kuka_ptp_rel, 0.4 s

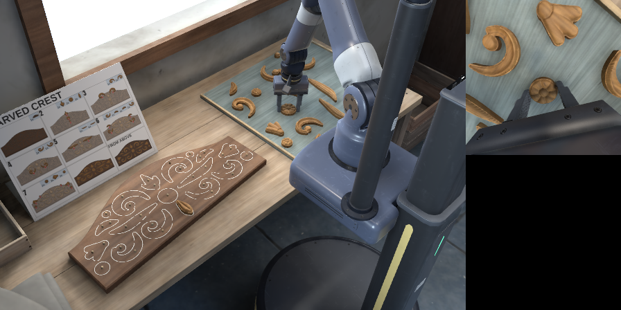R joints 20 58 99 0 24 -159, 434 -136 23, -1 0 -100, 65 76 -1, 54. Torso joints 572. Base. Camera -441 916 1136, 53 -48 -70, -67 -74 0

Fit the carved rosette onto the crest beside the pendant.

PTP_REL {A1 0.05, A2 -2.52, A3 0.89, A4 0.02, A5 1.62, A6 -0.08}
GRIP(44.1)
